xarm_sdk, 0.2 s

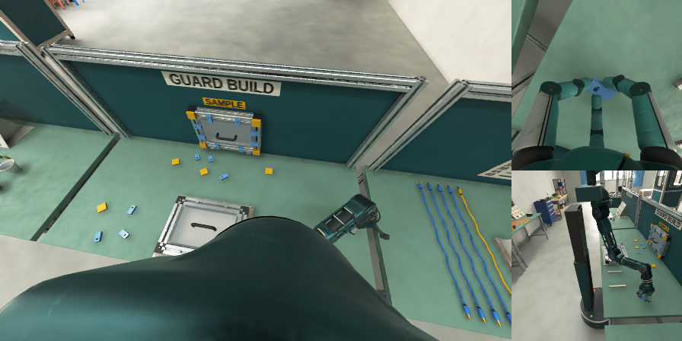R 391 -356 63, 0 -1 -100, -25 97 -1, 22, tips 0 -19 151, 17 10 152, -17 10 152. Base. Camera 97 14 842, 52 12 -85, 22 -97 0
arm.set_servo_cartesian([390.9, -355.8, 62.8, -179.5, 0.1, -165.7])
arm.set_gripper_position(125)
arm.move_thumb(0.0, -18.8, 151.2)
arm.move_index(16.7, 9.6, 151.6)
arm.move_middle(-16.9, 9.8, 151.6)
base.move(0.0, 0.0, 0.0)

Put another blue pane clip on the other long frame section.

arm.set_servo_cartesian([397.4, -290.6, 83.7, -180.0, 0.1, -157.2])
arm.set_gripper_position(40)
arm.move_thumb(0.0, -11.7, 148.5)
arm.move_index(3.7, 2.2, 144.7)
arm.move_middle(-3.8, 2.3, 144.9)
